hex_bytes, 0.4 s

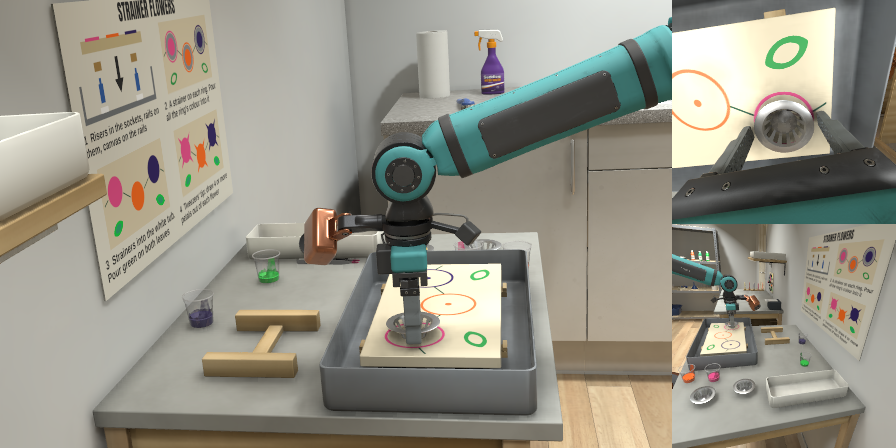R 70 473 1067, 0 100 0, -9 0 -100, 88. Camera 550, -2 29 96, 100 8 0

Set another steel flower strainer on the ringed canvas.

7F37AE6A980080781B329
